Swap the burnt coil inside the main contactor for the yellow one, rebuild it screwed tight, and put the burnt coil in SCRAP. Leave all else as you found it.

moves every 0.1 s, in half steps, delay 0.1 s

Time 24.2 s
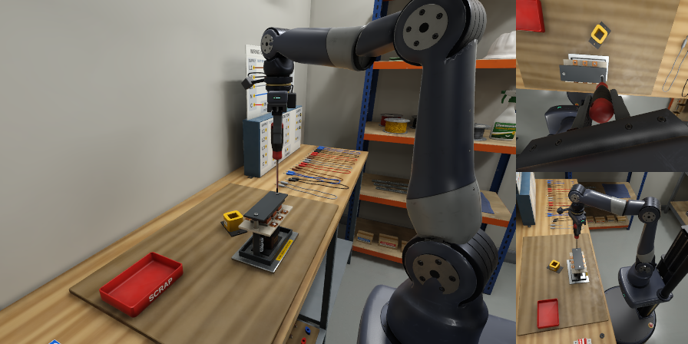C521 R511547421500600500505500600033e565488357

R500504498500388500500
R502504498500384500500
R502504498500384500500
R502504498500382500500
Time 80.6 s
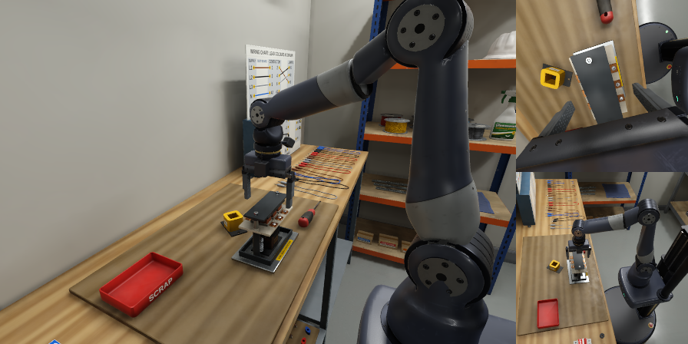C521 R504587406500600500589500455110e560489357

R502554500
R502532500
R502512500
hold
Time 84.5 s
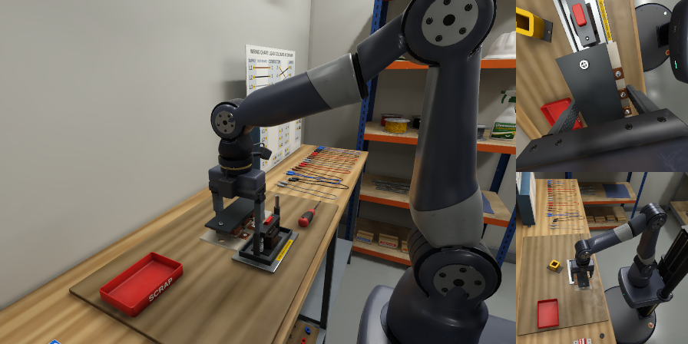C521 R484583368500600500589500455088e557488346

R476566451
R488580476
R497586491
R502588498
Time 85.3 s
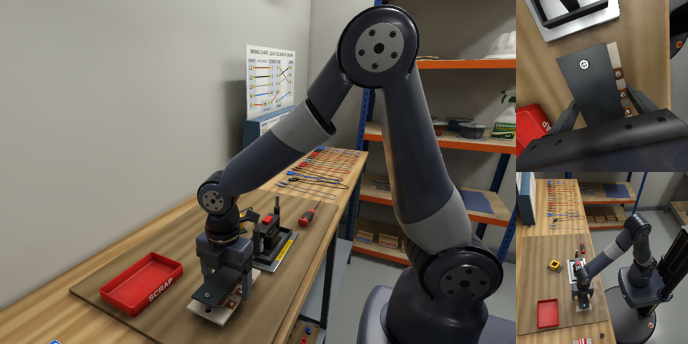C521 R480615361500600500589500455088e538495349

hold
hold
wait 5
R504494503
hold
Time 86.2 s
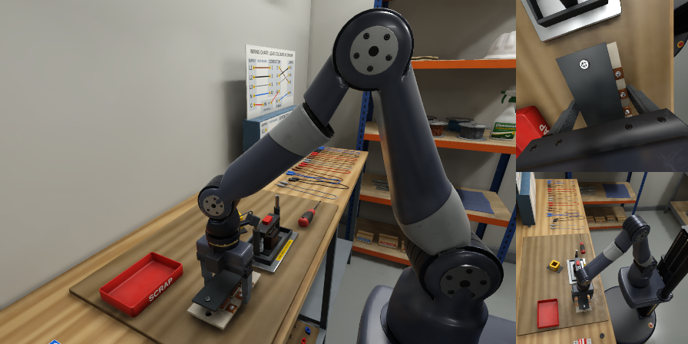C521 R480616361500600500589500455088e537496349

R502496500
hold
R502498500
R502506500
R502514500
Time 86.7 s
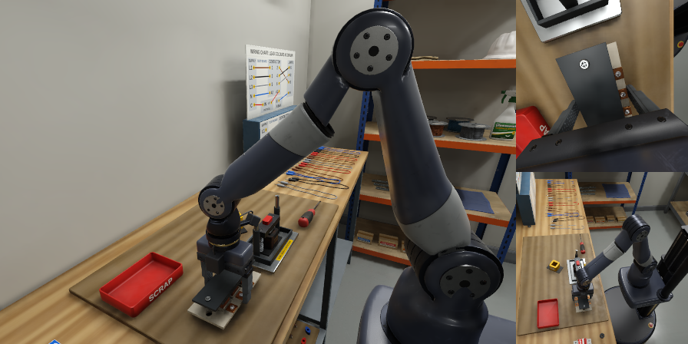C521 R481617361500600500589500455088e537496349

R502516500
R502512500
R502504500
hold
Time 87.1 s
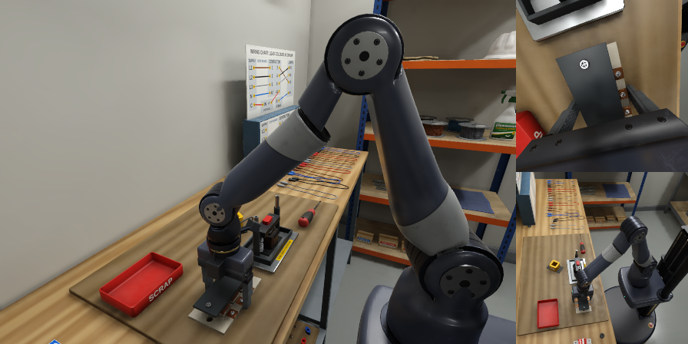C521 R481620361500600500589500455088e535497349

hold
hold
R502496500
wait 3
R502498500500500500514
hold
hold
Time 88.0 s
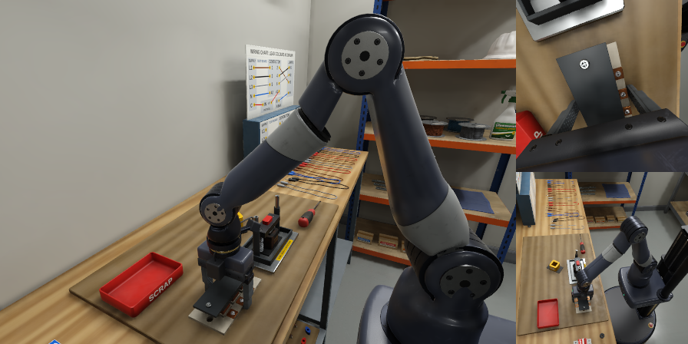C521 R481620361500600500589500455099e535497349

hold
hold
hold
R505478507
R509454518
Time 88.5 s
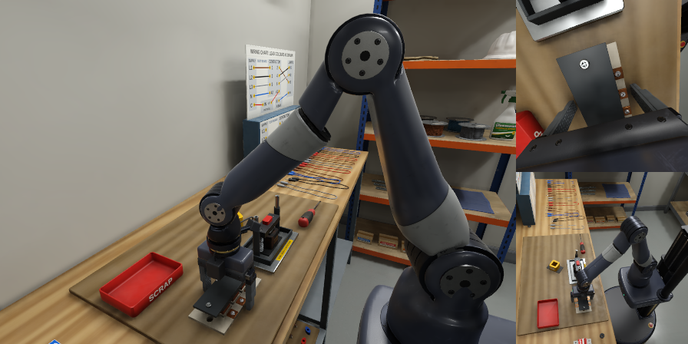C521 R481618361500600500589500455102e536496349

R523446542
R537448569500502500460
R548448589500500500460
R554452600500500500460
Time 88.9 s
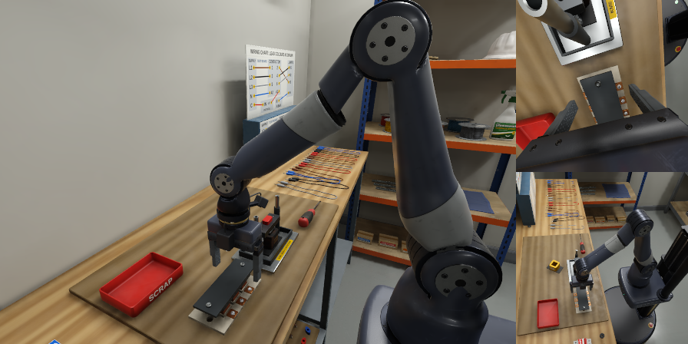C521 R488606375500600500589500455089e547492352

R555454605500500500463
R554454602
R551458594
R546462587
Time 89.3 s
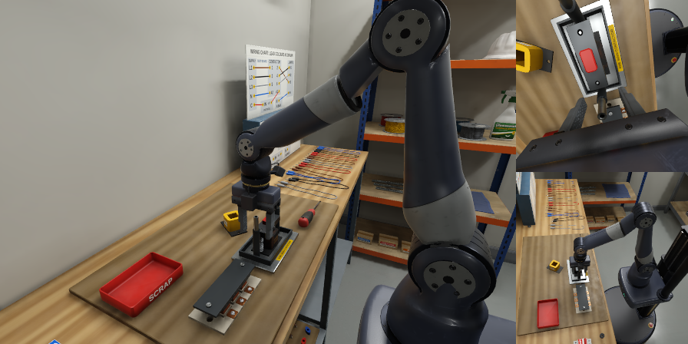C521 R498598394499600499589500455057e554490356

R534472564
R520484538
R510492516
R503498505
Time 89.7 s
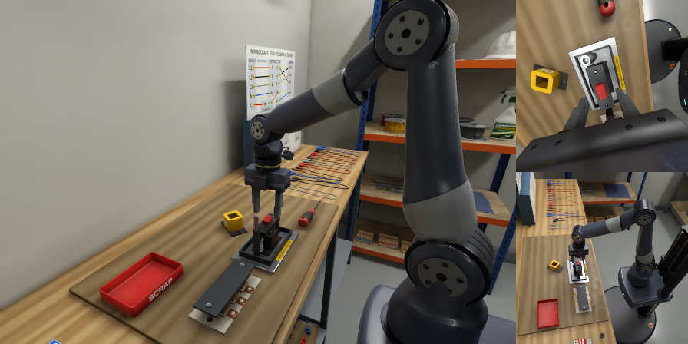C521 R504592406500600499589500455052e558490358

hold
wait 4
R500500500
R498500500
hold
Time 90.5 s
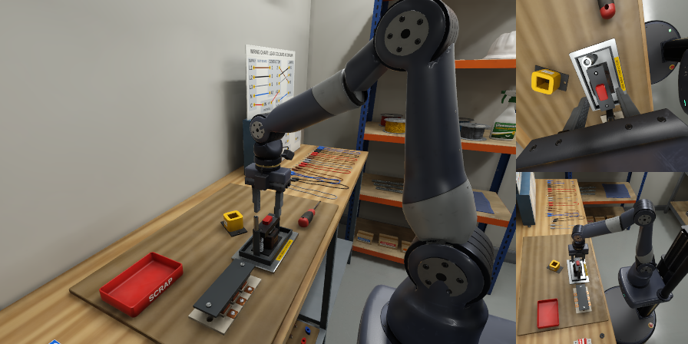C521 R504593406500600500589500455052e558490359

hold
hold
R502524500
R502548500
R502550500
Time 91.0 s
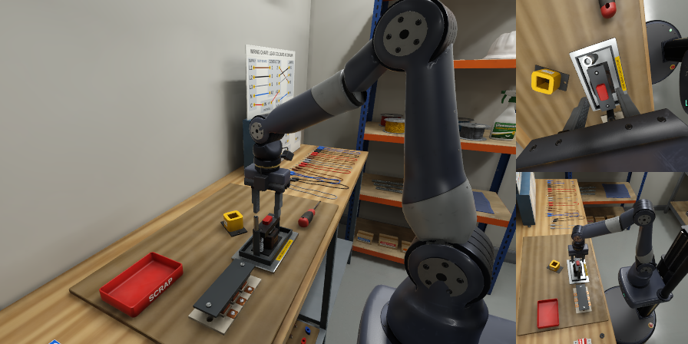C521 R504596406500600500589500455052e556491361

R502538500502500500500
R502520498
R500506498
hold
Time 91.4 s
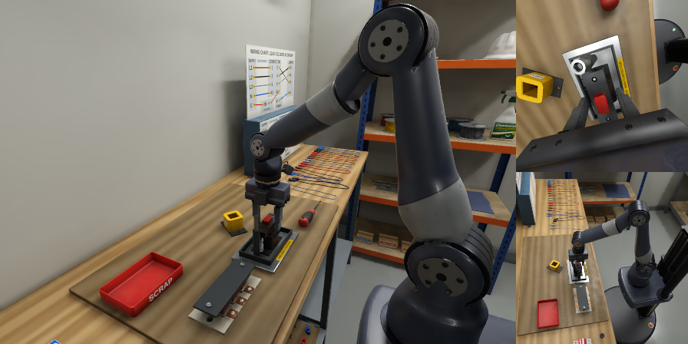C521 R504603406500600500589500455052e553492362

R500498500500500500460
R502498500500500500460
R502500500500500500460
R502500500500500500461
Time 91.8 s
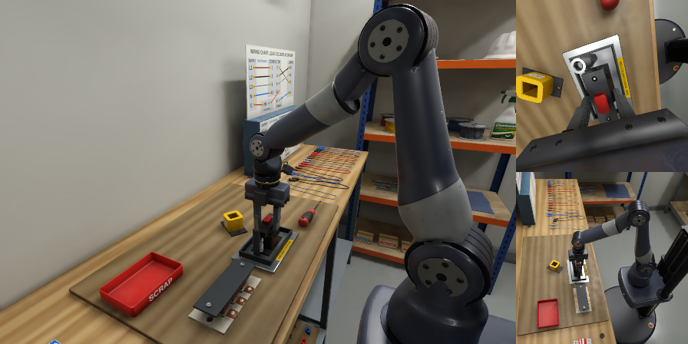C521 R504603406500600500589500455038e553492362

hold
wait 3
R500476500
R500452500
R493440503
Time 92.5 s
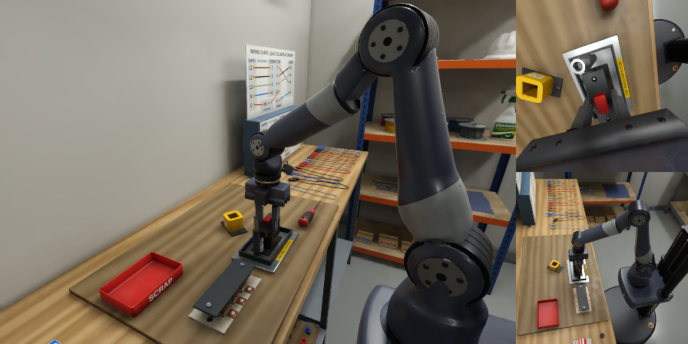C521 R504600406500600500589500455034e556491360

R482444509
R461460524
R449486540
R461510560
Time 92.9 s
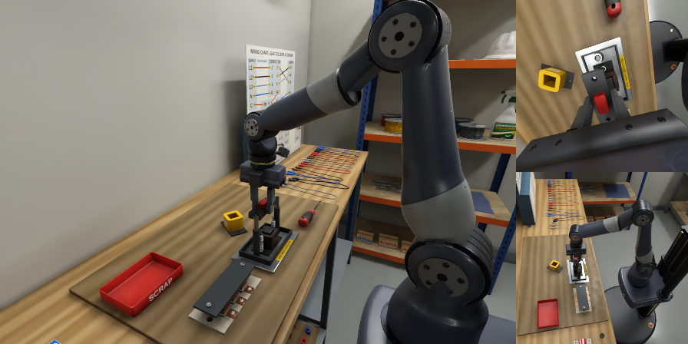C521 R498590410500600500589500455034e553492362

R483522578
R503532594
R513540606
R516544608
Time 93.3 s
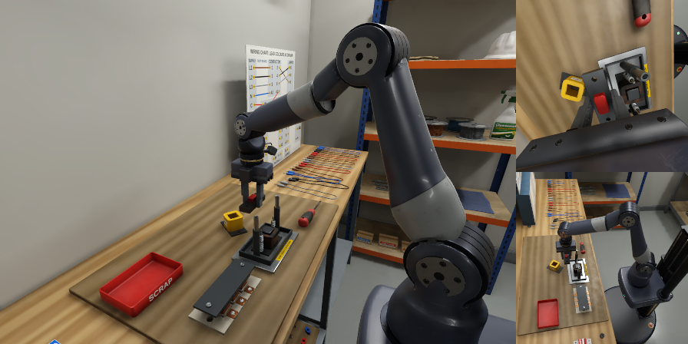C521 R494597428500600500589500455034e545500376

R517546604
R515554580
R509562552
R506552527
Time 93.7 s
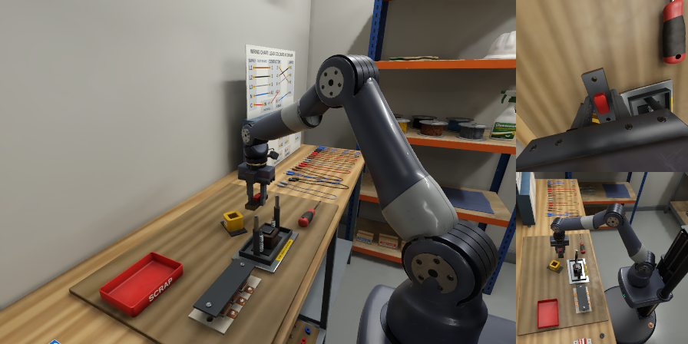C521 R497609448500600500589500455034e541510390

R504534511
R502512500
hold
hold
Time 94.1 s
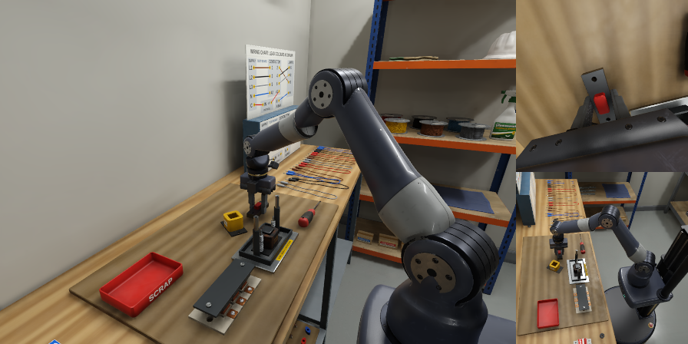C521 R497616451500600500589500455034e540513392

hold
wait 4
R502494498
hold
hold
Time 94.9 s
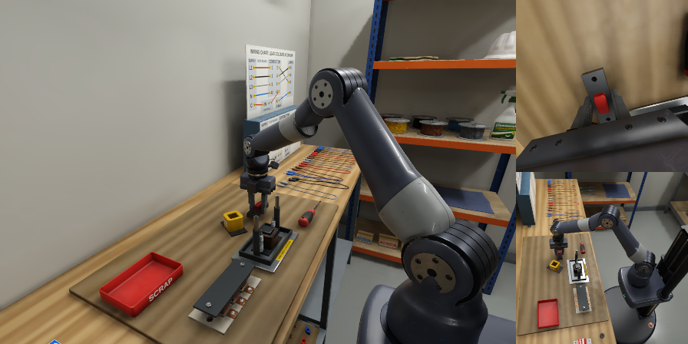C521 R497615450500600500589500455034e540512392

hold
R500506498
R500516498
R502518498
R502512498
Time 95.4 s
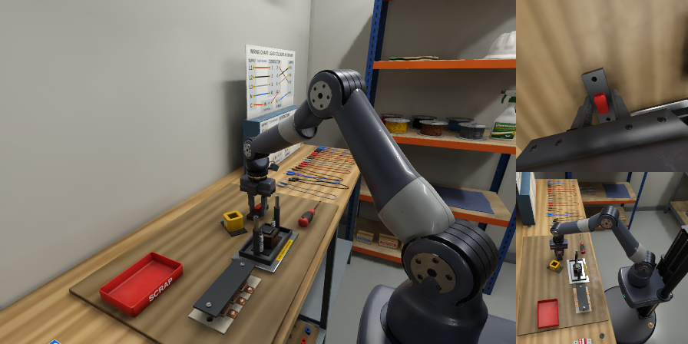C521 R497619450500600500589500455034e540514393

R502506498
hold
hold
R502500498500500500514
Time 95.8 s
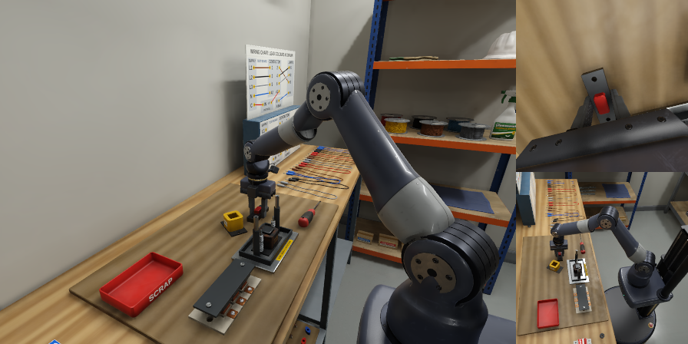C521 R497620450500600500589500455034e539514393

hold
hold
hold
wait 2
R499474494
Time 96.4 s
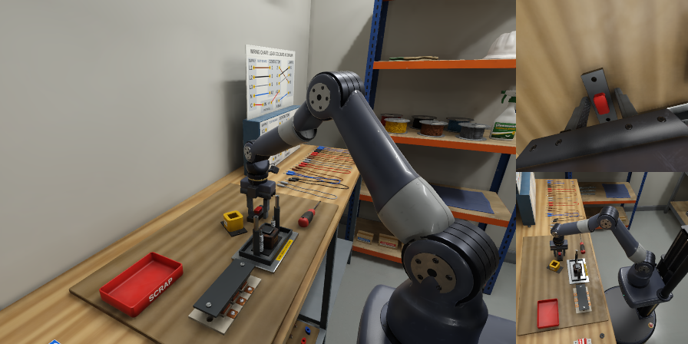C521 R497620450500600500589500455048e539514394

R496446487
R490428466
R484426440500500500524
R474434413
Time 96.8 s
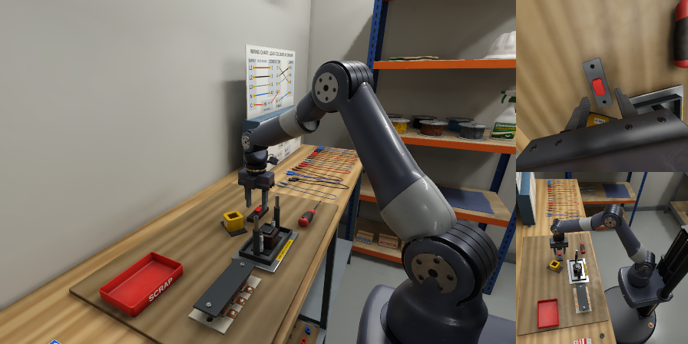C521 R495606443500600501589500455050e542507385

R467448395
R470458389
R483464396
R517472410
